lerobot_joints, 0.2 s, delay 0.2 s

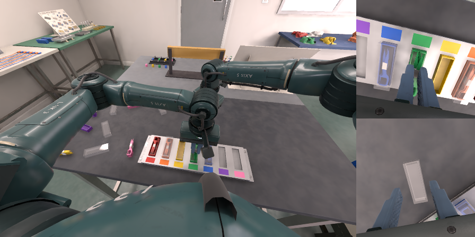R joints 98 6 -111 68 -73 75 85, 524 -3 72, -1 0 -100, -45 -89 0, 44. L joints 80 19 -88 112 -99 92 -84, 351 9 68, 0 0 -100, -6 100 0, 8. Torso joints 390. Base. Head 13 46. Camera 108 18 469, 68 16 -72, 22 -97 0
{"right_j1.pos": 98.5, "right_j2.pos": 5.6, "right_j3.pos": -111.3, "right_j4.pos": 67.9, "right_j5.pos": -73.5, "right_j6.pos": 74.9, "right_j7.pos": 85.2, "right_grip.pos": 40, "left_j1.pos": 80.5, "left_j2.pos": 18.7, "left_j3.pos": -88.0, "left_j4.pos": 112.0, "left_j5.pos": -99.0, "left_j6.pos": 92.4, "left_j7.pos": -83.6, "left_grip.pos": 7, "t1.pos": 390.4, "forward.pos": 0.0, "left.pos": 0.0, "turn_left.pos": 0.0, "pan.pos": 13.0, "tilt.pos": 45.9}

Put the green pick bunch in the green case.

{"right_j1.pos": 98.5, "right_j2.pos": 5.6, "right_j3.pos": -111.3, "right_j4.pos": 67.9, "right_j5.pos": -73.5, "right_j6.pos": 74.8, "right_j7.pos": 85.2, "right_grip.pos": 40, "left_j1.pos": 79.4, "left_j2.pos": 19.0, "left_j3.pos": -89.0, "left_j4.pos": 108.9, "left_j5.pos": -100.0, "left_j6.pos": 90.9, "left_j7.pos": -87.3, "left_grip.pos": 0, "t1.pos": 390.4, "forward.pos": 0.2, "left.pos": 0.3, "turn_left.pos": 0.0, "pan.pos": 13.0, "tilt.pos": 45.9}
